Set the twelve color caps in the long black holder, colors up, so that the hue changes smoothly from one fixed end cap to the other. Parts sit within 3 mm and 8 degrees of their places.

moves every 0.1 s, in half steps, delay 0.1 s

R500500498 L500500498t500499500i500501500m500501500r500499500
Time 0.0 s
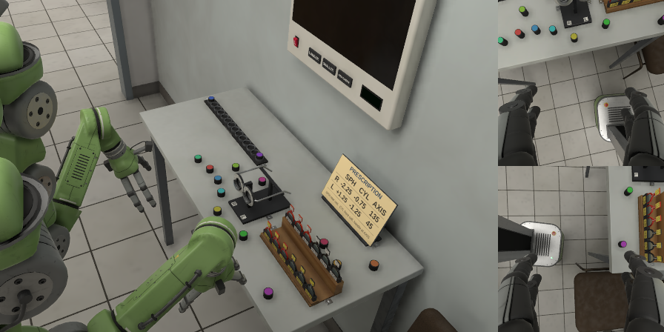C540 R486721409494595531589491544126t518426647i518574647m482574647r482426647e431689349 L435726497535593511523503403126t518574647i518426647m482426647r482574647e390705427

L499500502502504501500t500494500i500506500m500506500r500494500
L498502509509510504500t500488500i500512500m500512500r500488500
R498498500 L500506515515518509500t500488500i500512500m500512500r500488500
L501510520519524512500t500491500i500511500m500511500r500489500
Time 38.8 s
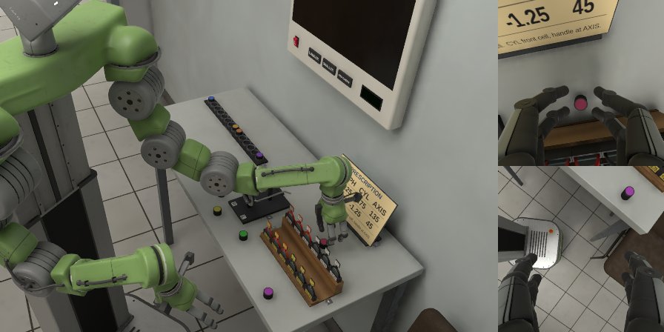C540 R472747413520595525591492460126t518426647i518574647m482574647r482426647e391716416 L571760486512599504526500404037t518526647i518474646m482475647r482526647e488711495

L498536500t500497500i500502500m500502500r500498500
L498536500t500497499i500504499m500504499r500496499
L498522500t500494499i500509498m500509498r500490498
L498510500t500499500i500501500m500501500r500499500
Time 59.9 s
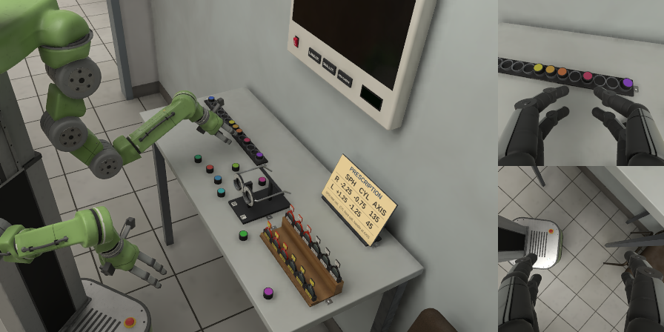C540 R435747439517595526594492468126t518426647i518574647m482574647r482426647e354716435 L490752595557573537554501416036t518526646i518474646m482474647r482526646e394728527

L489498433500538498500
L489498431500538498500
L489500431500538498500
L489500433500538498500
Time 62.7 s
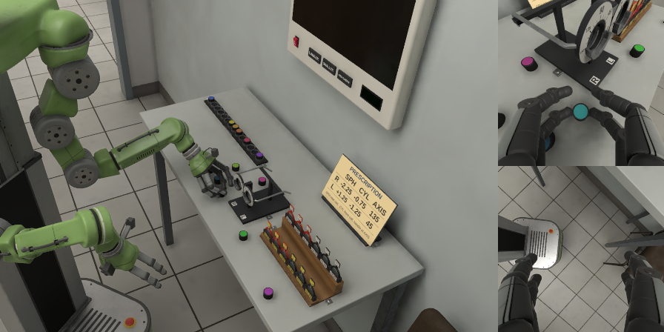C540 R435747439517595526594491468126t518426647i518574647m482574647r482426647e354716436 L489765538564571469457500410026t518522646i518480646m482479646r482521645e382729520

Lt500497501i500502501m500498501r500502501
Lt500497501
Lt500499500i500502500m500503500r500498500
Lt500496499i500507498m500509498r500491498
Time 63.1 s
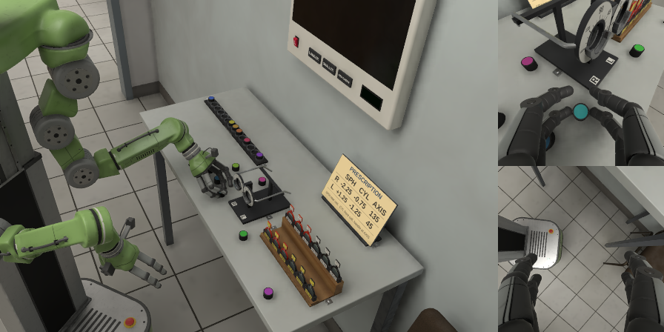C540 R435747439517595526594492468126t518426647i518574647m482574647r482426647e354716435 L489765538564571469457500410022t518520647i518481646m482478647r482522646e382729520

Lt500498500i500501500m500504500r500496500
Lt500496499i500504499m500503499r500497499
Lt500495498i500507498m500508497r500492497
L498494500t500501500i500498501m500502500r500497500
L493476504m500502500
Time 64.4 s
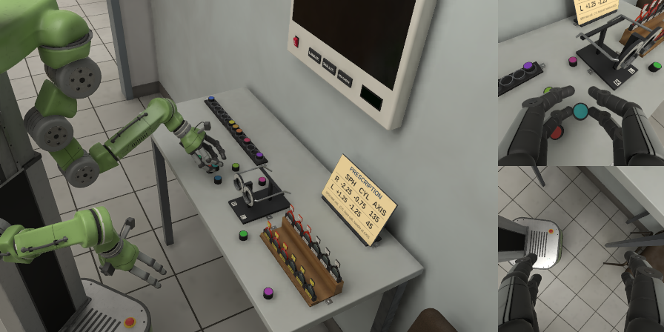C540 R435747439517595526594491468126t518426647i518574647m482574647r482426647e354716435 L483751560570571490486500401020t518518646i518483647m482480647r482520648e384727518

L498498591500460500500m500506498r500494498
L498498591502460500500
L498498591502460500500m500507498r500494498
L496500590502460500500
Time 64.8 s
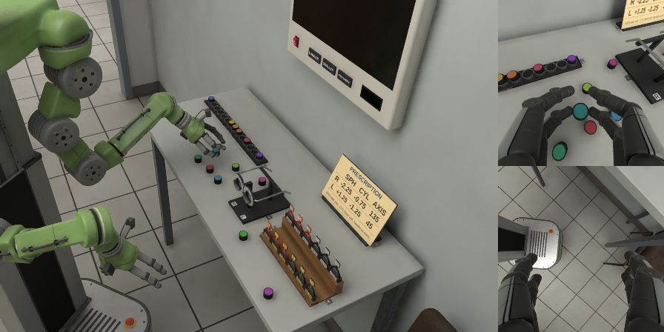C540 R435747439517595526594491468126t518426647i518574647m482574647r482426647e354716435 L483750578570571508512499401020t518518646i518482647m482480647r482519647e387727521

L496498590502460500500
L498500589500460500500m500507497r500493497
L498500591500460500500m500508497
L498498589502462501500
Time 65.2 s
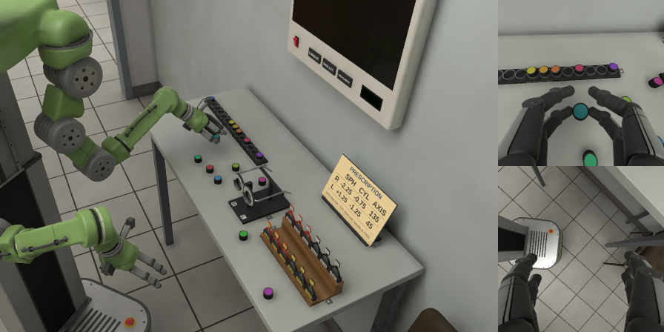C540 R435747439517595526594491468126t518426647i518574647m482574647r482426647e354716435 L482751601564571530544499410020t518518646i518482647m482480647r482519647e394727528

L498498589502462501500
L498498589502460500500
L498498589502460500500m500508498r500492498
L498498589500460500500m500509498
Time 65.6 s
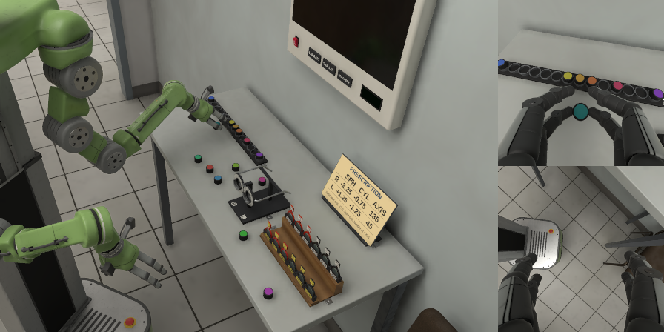C540 R435747439517595526594491468126t518426647i518574647m482574647r482426647e354716435 L482750622553571547567499426020t518518646i518482647m482481647r482519647e402726537

L498498589500460500500m500509497
L498498589502460501500r500491497
L498498589502462501500
L497498587502462500500m500509497
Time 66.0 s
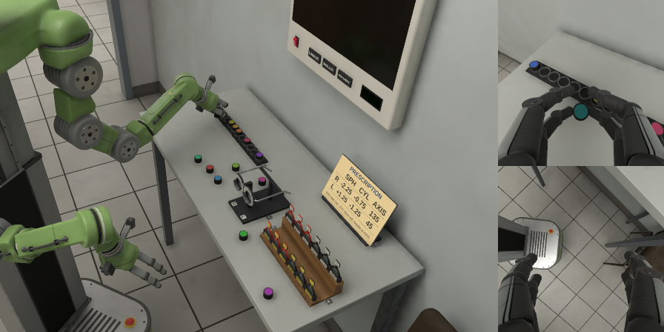C540 R435747439517595526594491468126t518426647i518574647m482574647r482426647e354716435 L481750642536571561586500449020t518518646i518482647m482481647r482520647e411723548

L495500588500460500500r500490497
L496508581500464500500
L498514575502468500500
L498524558502474501500m500510497
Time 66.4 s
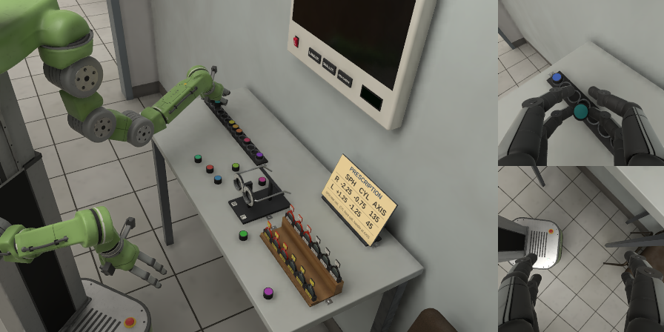C540 R435747439517595526594491468126t518426647i518574647m482574647r482426647e354716436 L479752661518571568597499475020t518518646i518482647m482481647r482519647e421716561

L498528540500480502500r500489497
L499528519500490500500
L501522504
L500514498
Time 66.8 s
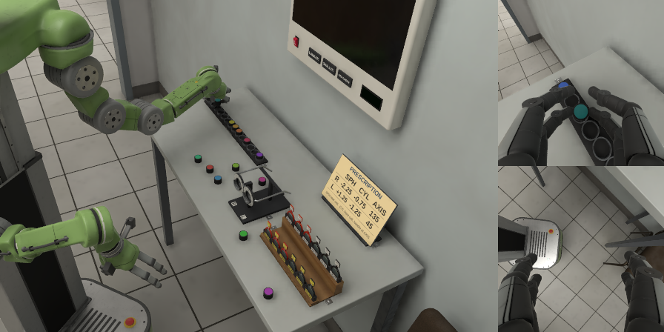C540 R435747439517595526594492468126t518426647i518574647m482574647r482426647e354716435 L479758669509571570599500486020t518518646i518482647m482481647r482519647e424713565

Lr500489497
Lm500511496r500488496
hold
L498500499
L498504499
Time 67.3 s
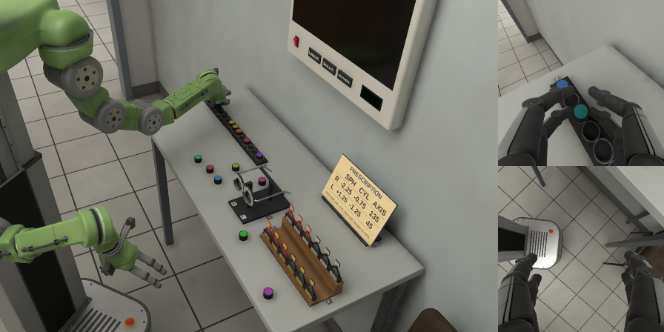C540 R435747439517595526594492468126t518426647i518574647m482574647r482426647e354716435 L479759669510571570599500486020t518518646i518482647m482481647r482519647e424714565

L498510499t500502500i500498500m500510496r500490496
L498512499m500509496
L498512499t500503501i500497500m500508497r500491497
L498510499t500507500i500493500m500502497r500497497
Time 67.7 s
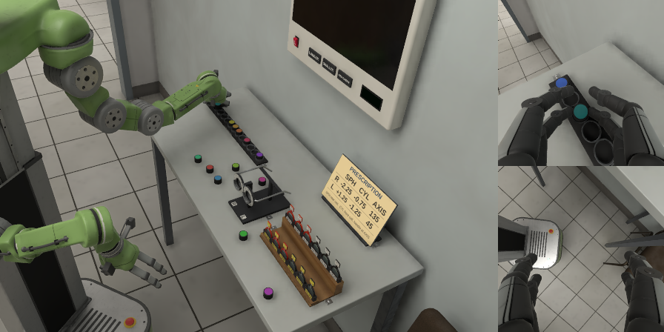C540 R435747439517595526594492468126t518426647i518574647m482574647r482426647e354716436 L479762669510571570599500486023t518520646i518481647m482481646r482519646e424714565

L498506499m500501498r500499498
Lm500500498r500500498
Lm500500499r500501499
Lm500499500r500502500
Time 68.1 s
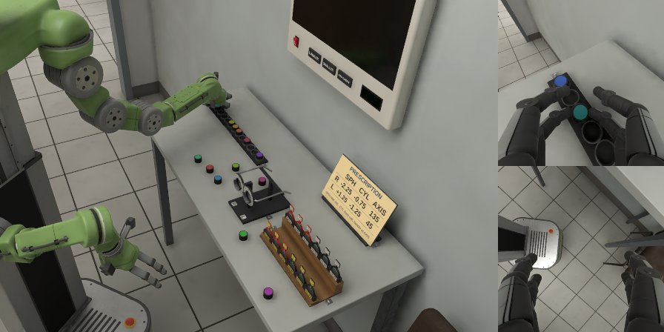C540 R435747439517595526594492468126t518426647i518574647m482574647r482426647e354716436 L479763669510571570599500486035t518526646i518475647m482479645r482520645e424714565

Lm500498500r500503500
L498494499m500497501r500504501
L498474499m500496502r500504502
L497454495500502500500
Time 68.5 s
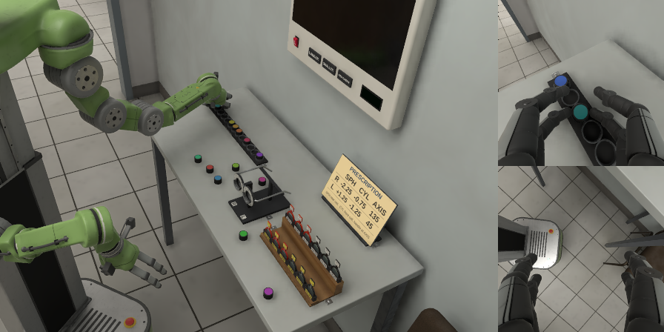C540 R435747439517595526594492468126t518426647i518574647m482574647r482426647e354716436 L479763669510571570599500486036t518526646i518474647m482477645r482523645e424714565

L499450473500510500500r500502501
L500460451502520500500m500499500
L499474432502530500500
L500486419500536500500
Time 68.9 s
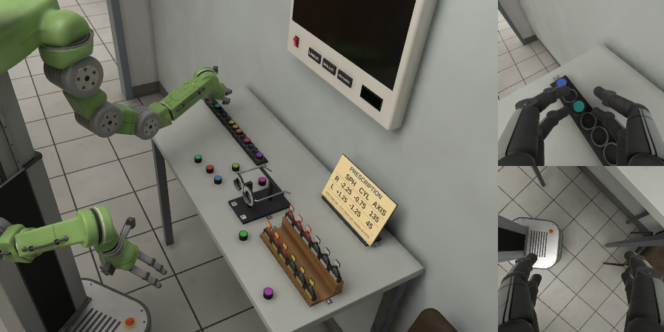C540 R435747439517595526594492468126t518426647i518574647m482574647r482426647e354716435 L480753662517570569597500475036t518526646i518474647m482475647r482526647e418718557

L501492415500536500500
L504496417500536498500
L503498415500536498500
L501498413500538500500
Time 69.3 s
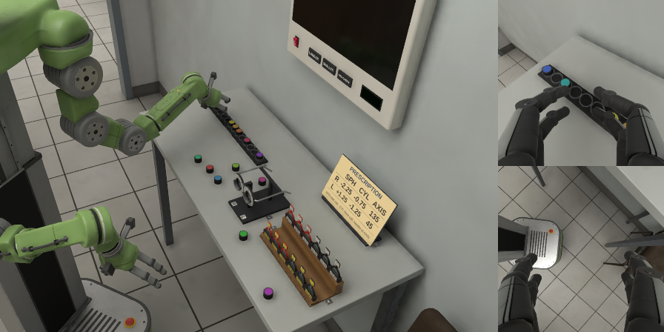C540 R435747439517595526594492468126t518426647i518574647m482574647r482426647e354716435 L481752643535570562587500450036t518526646i518474647m482474646r482526647e409723545

L501500413500538500500
L501500415500536498500
L503500415500536498500
L503498413500538498500
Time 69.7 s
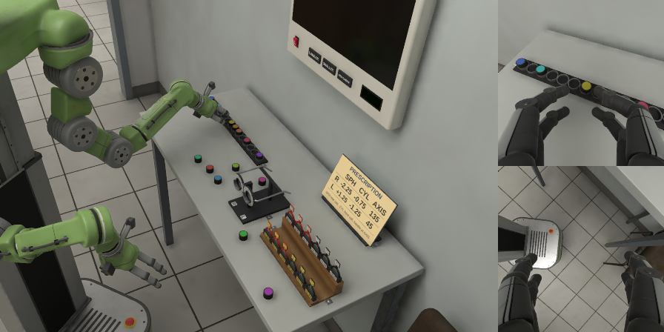C540 R435747439517595526594492468126t518426647i518574647m482574647r482426647e354716435 L482752624551570550570500429036t518526646i518474647m482474646r482526647e400726535

L503500413500538500500
L503500413500538500500
L503498413500538498500
L501500415500536498500
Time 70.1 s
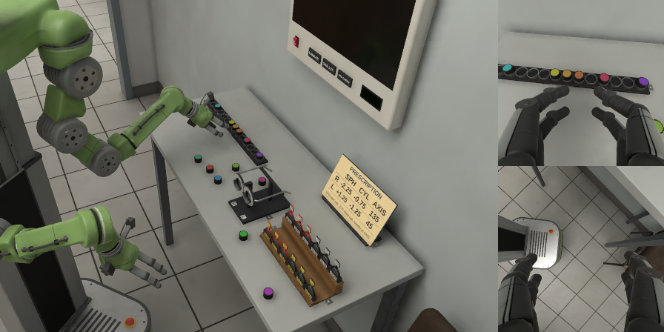C540 R435747439517595526594492468126t518426647i518574647m482574647r482426647e354716435 L483752605563570535548501412036t518526646i518474647m482474646r482526647e393726526

L501500415500536498500
L501502415498538499500
L503502415498538499500
L503502415500538498500e482502484
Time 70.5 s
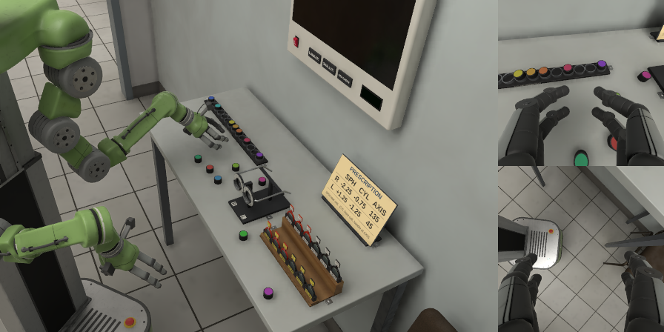C540 R435747439517595526594491468126t518426647i518574647m482574647r482426647e354716435 L484752586571569516522500403036t518526646i518474647m482474646r482526647e387726521

L501504415500538500500e484504485
L501504415498538500500e485500489
L502510419498536499500e485498491
L502516427498532499500e488500493
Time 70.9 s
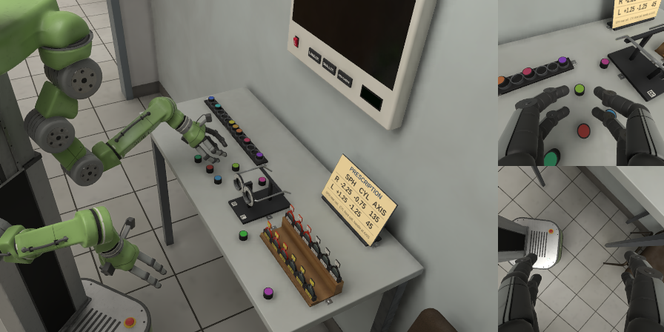C540 R435747439517595526594492468126t518426647i518574647m482574647r482426647e354716435 L485752567573569497495501400036t518526646i518474647m482474646r482526647e384726518

L500524442498526500500e491502496
Re500498500 L500526461500518500500e493506498
L501516479500510498500
L499504494
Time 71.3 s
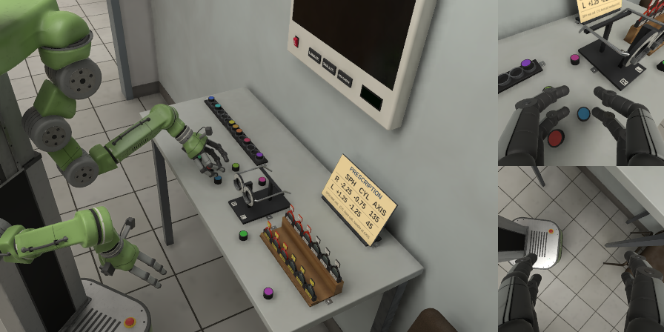C540 R435747439517595526594492468126t518426647i518574647m482574647r482426647e354716435 L486757555571569485478501402036t518526646i518474647m482474646r482526647e382727517

hold
hold
L500520500
L500538500t500498500i500502500m500502500r500498500
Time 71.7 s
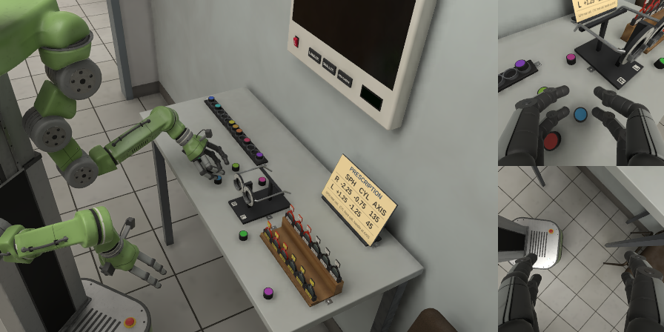C540 R435747439517595526594491468126t518426647i518574647m482574647r482426647e354716435 L486758555572568484478500403036t518526646i518474647m482474646r482526647e382727517

L498534500i500505499m500504499r500495499
L498522500t500494499i500510498m500509498r500490498
L498512500t500500501i500501500m500501500r500499500
Lt500497499i500504499m500504499r500496499
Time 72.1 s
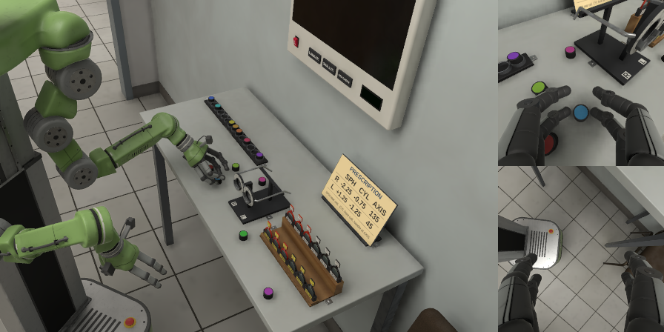C540 R435747439517595526594491468126t518426647i518574647m482574647r482426647e354716435 L486765555571568484478500403026t518523646i518480646m482479645r482520646e381728517

Lt500501501i500496501m500497502r500504501
Lt500498500i500501501m500500501r500499501
Lt500497501i500502501m500498501r500501501
Lt500499500i500501500m500502500r500499500
Lt500496499i500507498m500508498r500493498
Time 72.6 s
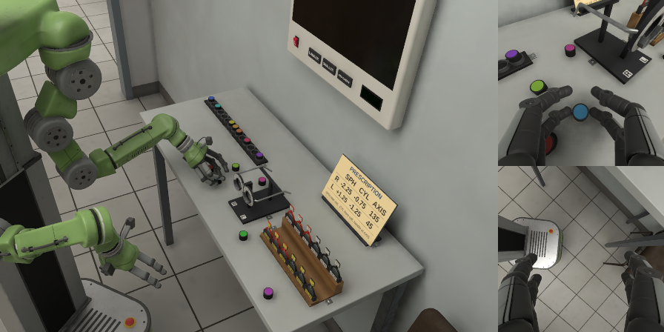C540 R435747439517595526594491468126t518426647i518574647m482574647r482426647e354716435 L486765555571568484478500403024t518521647i518481647m482478647r482521647e381728517

Lt500498500i500501500m500502500r500497500
Lt500498500i500502500m500502500r500498500
Lt500496499i500505499m500506498r500493498
Lt500493497i500511496m500512496r500488496
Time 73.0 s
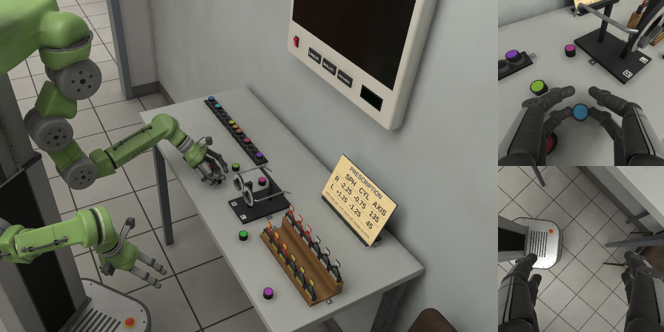C540 R435747439517595526594491468126t518426647i518574647m482574647r482426647e354716435 L486765555571568484478500403018t518518646i518484646m482480647r482520647e381728517

L498494500t500500501i500498500m500503500r500498500
L498476500t500503501
L499456502500498500500m500503500r500498500
L498446523500490500500
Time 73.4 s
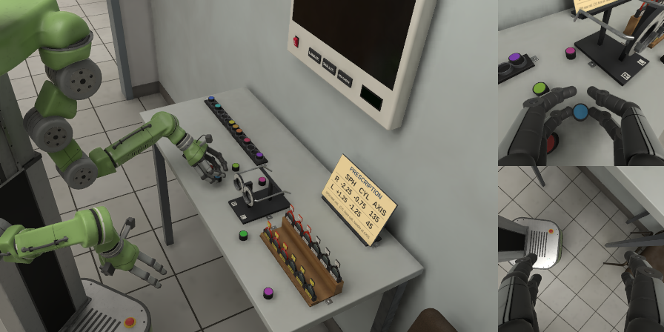C540 R435747439517595526594492468126t518426647i518574647m482574647r482426647e354716435 L486760555572568484478500402018t518518646i518483646m482480647r482520647e381727517

L495446547500480500500m500504499r500496499
L493458570500472500500
L494472584500466500500m500505499
L494488590500464500500r500495499
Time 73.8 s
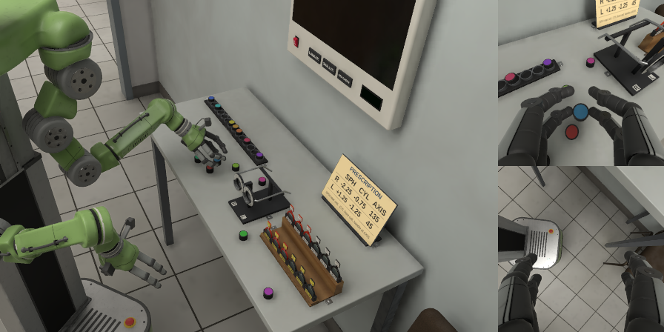C540 R435747439517595526594491468126t518426647i518574647m482574647r482426647e354716435 L485751570573568498498500400020t518518646i518482646m482480647r482520647e385726519

L494496590500464500500m500505499
L492498591500462500500m500505499
L491500589500462500500r500494498
L491500589502462500500m500506498
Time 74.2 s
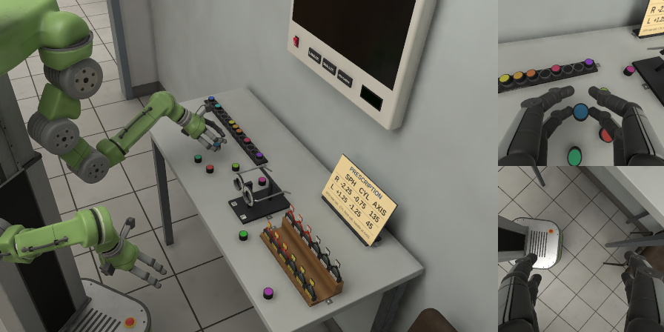C540 R435747439517595526594491468126t518426647i518574647m482574647r482426647e354716435 L483751590571568518525499403020t518518646i518482646m482480647r482520647e390726523

L492500591502462501500r500493498
L492500591502462501500
L492500591502462500500m500507498r500493498
L492500591500462500500
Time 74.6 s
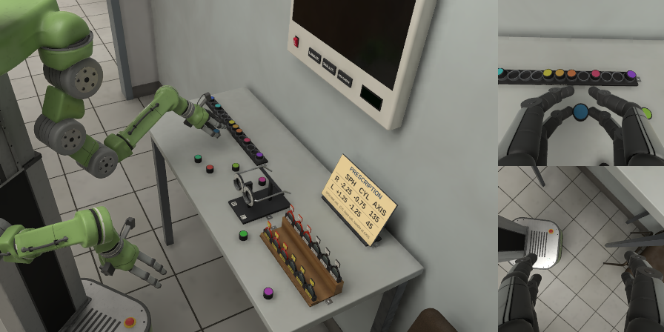C540 R435747439517595526594491468126t518426647i518574647m482574647r482426647e354716435 L482751611563568537551500414020t518518646i518482646m482481647r482520647e395726529

L492500593500464500500
L494498590502464500500r500492497
L492498591502462501500
L492496591502462501500m500508497
